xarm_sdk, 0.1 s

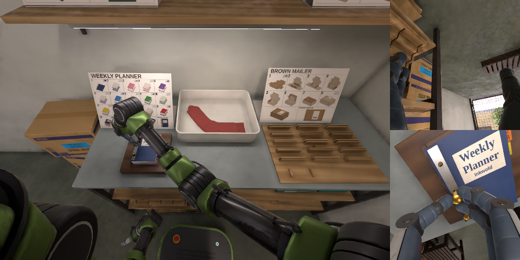R 473 327 913, -2 -4 -100, -27 -96 4, 3, tips 0 -11 144, 12 11 146, -12 8 146. L 159 366 460, 9 49 -87, -89 44 16, 126, tips 0 75 145, 12 -74 147, -12 -74 147. Base. Head 6 53. Camera 106 10 1522, 60 6 -80, 10 -100 0
right.set_servo_cartesian([473.1, 327.4, 912.7, 177.6, 0.3, -15.4])
right.set_gripper_position(22)
right.move_thumb(0.0, -10.9, 144.5)
right.move_index(11.5, 11.4, 146.3)
right.move_middle(-11.5, 7.7, 146.0)
left.set_servo_cartesian([159.2, 365.6, 460.1, 169.8, 28.3, -121.0])
left.set_gripper_position(850)
left.move_thumb(0.0, 75.2, 145.4)
left.move_index(11.5, -74.1, 146.5)
left.move_middle(-11.5, -74.1, 146.5)
base.move(0.0, 0.0, 0.0)
head.move(5.6, 52.7)

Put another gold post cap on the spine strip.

right.set_servo_cartesian([473.1, 328.0, 909.8, 177.6, 0.3, -15.4])
right.set_gripper_position(0)
right.move_thumb(0.0, -4.8, 142.2)
right.move_index(11.5, 4.3, 143.4)
right.move_middle(-11.5, 3.8, 144.3)
left.set_servo_cartesian([159.3, 365.6, 460.2, 169.8, 28.4, -121.0])
head.move(5.6, 52.6)
